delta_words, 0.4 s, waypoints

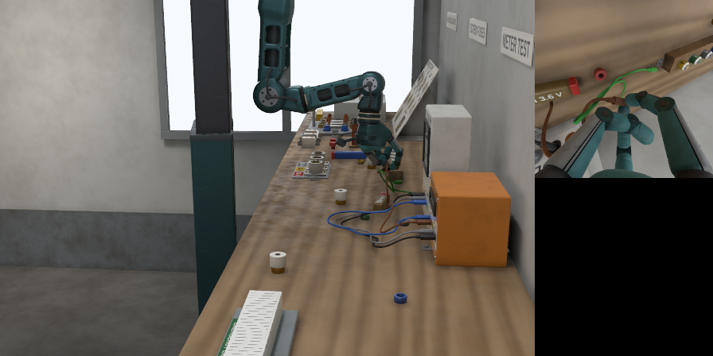R 319 464 1866, 43 83 35, 62 -55 56, 18, tips 0 29 106, 9 5 149, -10 6 149. Base. Camera 1398, 0 25 97, 100 2 0

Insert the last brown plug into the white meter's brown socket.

R left 16 up 2 near 46 cw 17 tipright 1 close 1t500500500i481489486m519489486 B500500500
